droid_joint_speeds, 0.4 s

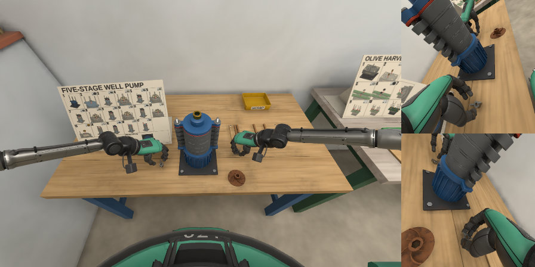R joints 81 54 -119 99 67 -17 10, 452 -166 46, 1 0 -100, 66 75 0, 8, tips 16 34 124, 23 55 125, 6 59 125, -10 42 56, -22 42 51. L joints 65 64 -101 106 74 -24 -11, 408 178 51, -1 0 -100, -58 81 0, 28, tips 15 -25 125, 24 -68 125, 6 -68 125, -10 -40 66, -22 -39 60. Torso joints 331. Base. Head 0 49. Camera 98 0 622, 62 0 -78, 0 -100 0

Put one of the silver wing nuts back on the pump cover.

[0.25, 0.37, 0.34, 0.68, -0.60, -0.78, 1.15, 1.00, 0.000, 0.000, 0.000, 0.000, 0.000, 0.000, 0.000, 0.000, 0.000, 0.000, 0.000, 0.000, 0.000, 0.000, 0.000, 0.00, 0.00, 0.00, 0.00, 0.01, 0.00, -0.01, 0.72, 0.000, 0.000, 0.000, 0.000, 0.000, 0.000, 0.000, 0.000, 0.000, 0.000, 0.000, 0.000, 0.000, 0.000, 0.000, 0.000, 0.000, 0.000, 0.000, 0.00, 0.00]
